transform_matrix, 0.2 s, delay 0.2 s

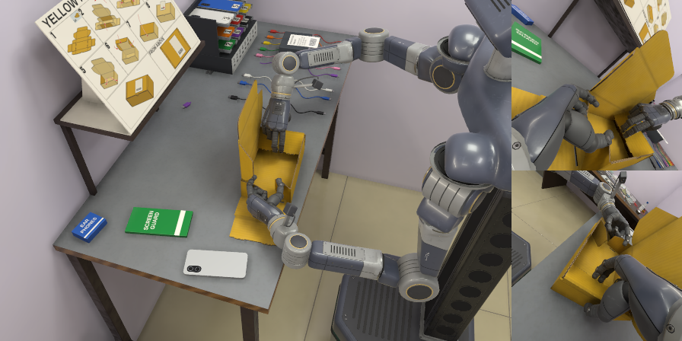R 516 -92 47, 0 0 -100, -5 100 0, 47, tips 15 15 124, 23 77 125, 6 77 125, -10 41 61, -21 40 55. L 509 90 62, 9 -99 -8, -100 -9 -2, 35, tips 24 -15 123, 19 -84 127, 6 -45 63, -10 -43 57, -22 -42 51. Base. Camera 273 907 1005, 21 -65 -73, -96 -29 -2
right matrix: -0.999 -0.047 0.001 0.516 -0.047 0.999 -0.002 -0.092 -0.001 -0.002 -1.000 0.047; gripper: 0.047; thumb: 0.015 0.015 0.124; index: 0.023 0.077 0.125; middle: 0.006 0.077 0.125; ring: -0.010 0.041 0.061; little: -0.021 0.040 0.055
left matrix: -0.016 -0.996 0.090 0.509 -0.084 -0.089 -0.992 0.090 0.996 -0.023 -0.083 0.062; gripper: 0.035; thumb: 0.024 -0.015 0.123; index: 0.019 -0.084 0.127; middle: 0.006 -0.045 0.063; ring: -0.010 -0.043 0.057; little: -0.022 -0.042 0.051
base: 0.000 0.000 0.000

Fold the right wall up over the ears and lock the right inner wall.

right matrix: -0.999 -0.047 0.001 0.518 -0.047 0.999 -0.025 -0.095 0.000 -0.025 -1.000 0.045; gripper: 0.026; thumb: 0.017 0.036 0.121; index: 0.023 0.067 0.124; middle: 0.006 0.067 0.123
left matrix: -0.001 -0.996 0.086 0.509 -0.087 -0.086 -0.992 0.089 0.996 -0.009 -0.087 0.053; gripper: 0.037; thumb: 0.016 -0.013 0.123; index: 0.015 -0.083 0.126; middle: 0.006 -0.045 0.064; little: -0.021 -0.042 0.051
